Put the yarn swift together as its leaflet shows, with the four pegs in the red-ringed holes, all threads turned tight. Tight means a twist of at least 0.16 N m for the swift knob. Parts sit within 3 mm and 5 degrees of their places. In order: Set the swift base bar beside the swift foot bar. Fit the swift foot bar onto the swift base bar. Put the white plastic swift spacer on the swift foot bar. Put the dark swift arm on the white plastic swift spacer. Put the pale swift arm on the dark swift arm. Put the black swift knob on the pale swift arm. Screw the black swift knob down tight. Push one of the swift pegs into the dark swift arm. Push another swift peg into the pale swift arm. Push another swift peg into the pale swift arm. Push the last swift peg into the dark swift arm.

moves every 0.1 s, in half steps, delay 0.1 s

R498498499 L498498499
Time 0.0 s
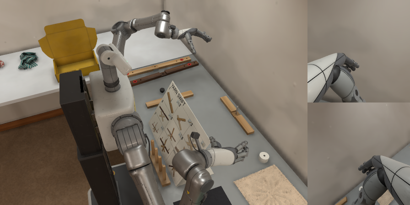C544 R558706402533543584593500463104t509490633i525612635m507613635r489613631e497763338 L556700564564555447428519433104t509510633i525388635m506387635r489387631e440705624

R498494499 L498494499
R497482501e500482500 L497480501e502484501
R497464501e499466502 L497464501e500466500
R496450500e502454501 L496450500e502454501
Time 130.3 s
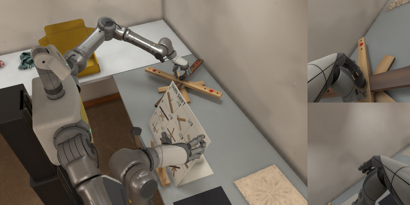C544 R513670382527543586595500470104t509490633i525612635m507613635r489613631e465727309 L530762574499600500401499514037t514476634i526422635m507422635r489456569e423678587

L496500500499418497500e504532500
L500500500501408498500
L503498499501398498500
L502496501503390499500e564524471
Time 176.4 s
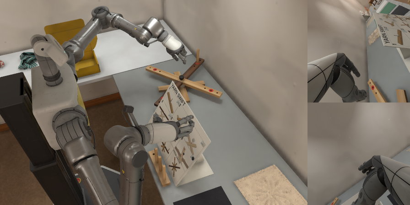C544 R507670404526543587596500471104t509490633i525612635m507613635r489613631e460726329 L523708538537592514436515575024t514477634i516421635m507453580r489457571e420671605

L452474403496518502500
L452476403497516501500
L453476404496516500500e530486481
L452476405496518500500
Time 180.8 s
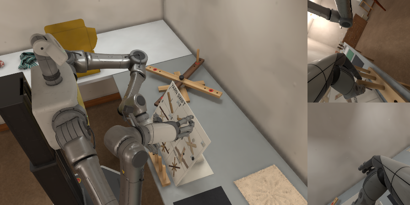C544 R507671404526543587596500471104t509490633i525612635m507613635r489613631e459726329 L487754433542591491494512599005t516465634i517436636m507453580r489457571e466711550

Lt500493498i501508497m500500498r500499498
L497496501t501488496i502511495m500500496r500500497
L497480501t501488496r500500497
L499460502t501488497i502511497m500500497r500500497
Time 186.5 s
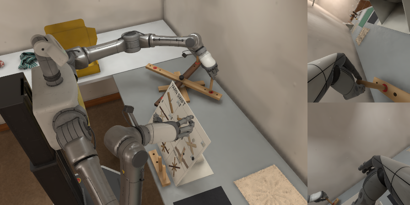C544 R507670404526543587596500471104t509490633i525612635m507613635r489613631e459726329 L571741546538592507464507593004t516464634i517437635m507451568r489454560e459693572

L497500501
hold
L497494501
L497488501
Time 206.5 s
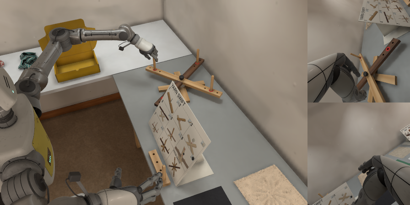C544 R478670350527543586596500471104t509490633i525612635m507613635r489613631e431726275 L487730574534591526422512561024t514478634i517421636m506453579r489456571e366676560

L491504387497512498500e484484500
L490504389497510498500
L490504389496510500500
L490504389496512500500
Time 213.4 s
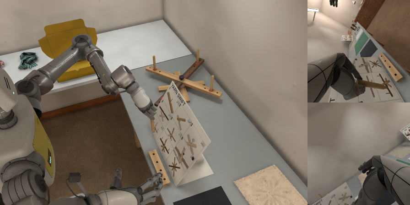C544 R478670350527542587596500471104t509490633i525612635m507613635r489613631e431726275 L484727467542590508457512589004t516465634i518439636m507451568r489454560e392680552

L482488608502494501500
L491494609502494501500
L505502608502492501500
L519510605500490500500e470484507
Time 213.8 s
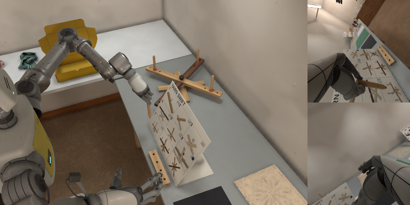C544 R478670350527542587596500471104t509490633i525612635m507613635r489613631e431726275 L481725490541591510453512587004t516465634i518439636m507451568r489454560e377674557

L532520598502490501500e488496504
L541524595502490501500e507508500
L544528594502490501500
L545526592500490500500
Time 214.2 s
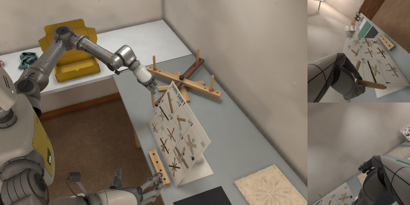C544 R478671350527543586596500471104t509490633i525612635m507613635r489613631e431726275 L489730512540591513447511584004t516465634i518439636m507451568r489454560e376675557

L543526591500490500500
L540524585503490499500
L529520564503492499500
L519510542503494499500
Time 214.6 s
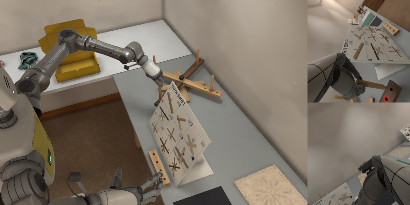C544 R478670350527543586596500471104t509490633i525612635m507613635r489613631e431726275 L498736530538591516441511580004t516465634i518439636m507451568r489454560e381680556

L508502519
L501500505
hold
hold
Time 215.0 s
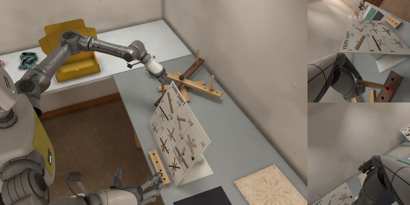C544 R478670350527543586596500471104t509490633i525612635m507613635r489613631e431726275 L500737534538591517440511579004t516465634i518439636m507451568r489454560e382680556

hold
hold
L497498498
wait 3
L496500500
L494502499501500498500
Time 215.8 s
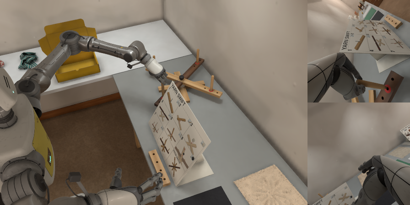C544 R478670350527543586596500471104t509490633i525612635m507613635r489613631e431726275 L500737534538591517440510579004t516465634i518439636m507451568r489454560e382680556

L493504500502500497500
L493506500
L499508502
L504514500
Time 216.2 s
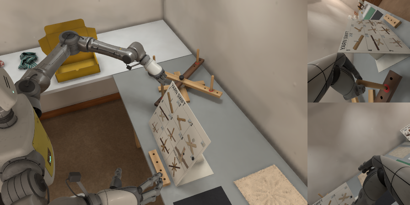C544 R478670350527543586596500471104t509490633i525612635m507613635r489613631e431726275 L500738534539590518440511579004t516465634i518439636m507451568r489454560e380681557

L503518499
L498518499e508504498
L496510500
hold
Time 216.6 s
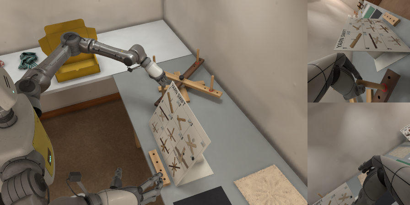C544 R478670350527543586596500471104t509490633i525612635m507613635r489613631e431726275 L500742534539590518440511579004t516465634i518439636m507451568r489454560e382682556

hold
hold
L495500501
L492500505
L490500505
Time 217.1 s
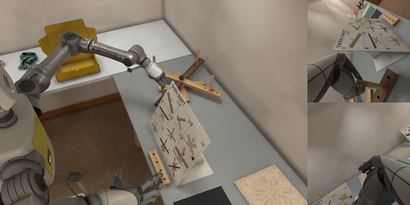C544 R478670350527543586596500471104t509490633i525612635m507613635r489613631e431726275 L500743535539590518440511579004t516465634i518439636m507451568r489454560e381682557

L490500505
hold
L498500499
hold
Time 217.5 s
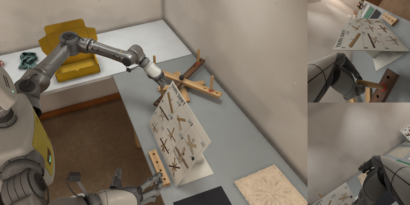C544 R478670350527543586596500471104t509490633i525612635m507613635r489613631e431726275 L499743535540590518440511579004t516465634i518439636m507451568r489454560e380682557

hold
L497498501
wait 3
Lt501494499i500506499
L498498499t500501500i500501500
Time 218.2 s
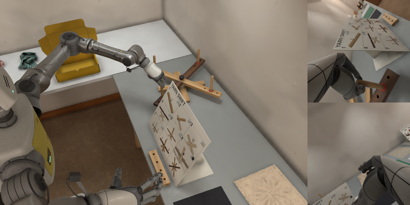C544 R478670350527543586596500471104t509490633i525612635m507613635r489613631e431726275 L499743535539590518440511579004t516465634i517438636m507451568r489454560e380682557

Li500500499
Li501500499
Lt500500499i500499500
Lt500501500i500499500
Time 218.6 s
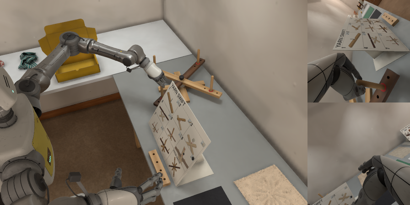C544 R478670350527543586596500471104t509490633i525612635m507613635r489613631e431726275 L499743535539590518440511579007t516467634i518437636m507451568r489454560e380682557

Lt499505500i499495500m500500501r500500501
Lt499508500i499489499m500500502r500502505
Lt498510500i499487500m500502507r500503507
Lt498510500i499487500m500502509r500503507
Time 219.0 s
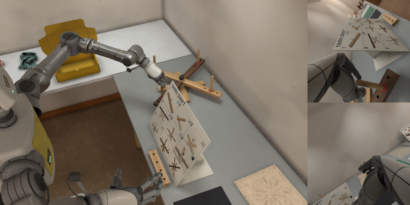C544 R478670350527543586596500471104t509490633i525612635m507613635r489613631e431726275 L499743535539590518440511579019t514475634i517427635m507452571r489456565e380682557

Lt498511500i499489500m500501508r500501506
Lt498511500i500489500m499500505
hold
Lt499503500m500500502r500500501
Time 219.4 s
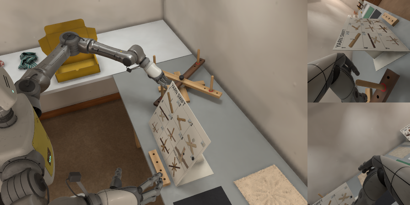C544 R478670350527543586596500471104t509490633i525612635m507613635r489613631e431726275 L499743535539590518440511579039t512488634i516413635m506453579r489457570e380682557

Lt500499500
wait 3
L498492499
L497480501
L494458499
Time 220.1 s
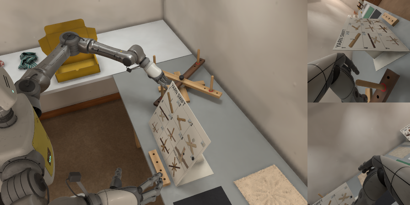C544 R478670350527543586596500471104t509490633i525612635m507613635r489613631e431726275 L499742535539590518440511579038t512487634i516412635m507453580r489457571e380681557

L490432497498498499500
L477418488497492498500
L456422480494488499500
L443428475497492498500e448456506
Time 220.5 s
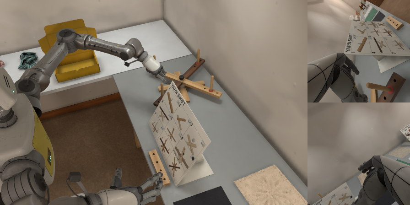C544 R479670350527543587596500471104t509490633i525612635m507613635r489613631e431726275 L495728533539590518437512577038t512487634i516412635m507453580r489457571e373674558

L441436474502502501500e454460503
L451448477503510502500e465468500
L465464484503510502500e479480499
L479480492502508501500
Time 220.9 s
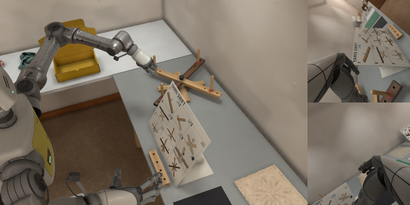C544 R478670350527543587596500471104t509490633i525612635m507613635r489613631e431726275 L484716528540590519438512578038t512487634i516412635m507453580r489457571e365667558

hold
hold
L498498499
hold
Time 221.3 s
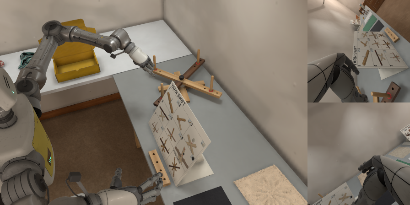C544 R478670350527543586596500471104t509490633i525612635m507613635r489613631e431726275 L483714528540590518440511579038t512487634i516412635m507453580r489457571e364667558

hold
hold
hold
hold
